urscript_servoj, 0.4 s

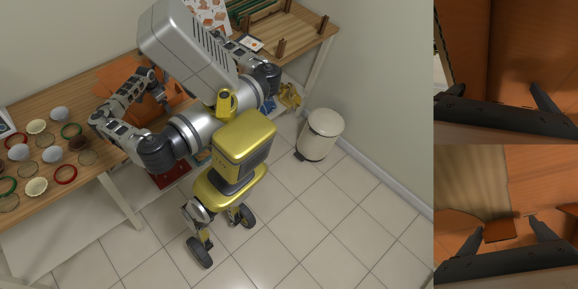R joints 83 10 -98 37 99 -76 -65, 601 -118 44, 0 11 -99, -100 -1 0, 95. L joints 69 13 -85 77 76 -76 -28, 462 -26 17, -1 -21 -98, 100 -3 0, 109. Torso joints 454. Base. Camera -356 372 1007, 40 -37 -84, -66 -75 2
servoj([1.4416, 0.1679, -1.7179, 0.6434, 1.7294, -1.3245, -1.1280]) # right
rq_move(34) # right
servoj([1.2112, 0.2211, -1.4806, 1.3522, 1.3312, -1.3204, -0.4849]) # left
rq_move(2) # left
set_torso([0.454])
set_base([0.000, 0.000, 0.0000])

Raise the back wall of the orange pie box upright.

servoj([1.5037, 0.2606, -1.7619, 0.8439, 1.7735, -1.3448, -1.0235]) # right
servoj([1.1939, 0.2003, -1.4806, 1.2852, 1.3669, -1.3272, -0.5385]) # left
rq_move(0) # left
set_torso([0.451])
set_base([0.000, 0.000, -0.0002])
